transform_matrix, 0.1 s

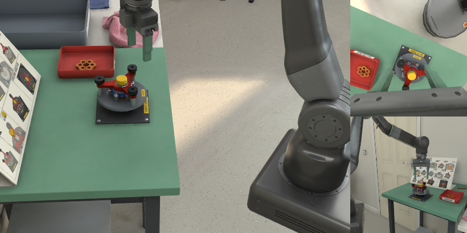R 553 10 1004, 0 0 -100, -89 45 0, 70. Base. Camera -81 912 1705, 38 -66 -64, -85 -52 3
matrix: -0.453 -0.892 0.000 0.553 -0.891 0.453 0.002 0.010 -0.002 0.001 -1.000 1.004; gripper: 0.070
base: 0.000 0.000 0.000

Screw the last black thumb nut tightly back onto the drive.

matrix: -0.008 -1.000 -0.001 0.508 -1.000 0.008 0.002 0.016 -0.002 0.001 -1.000 1.027
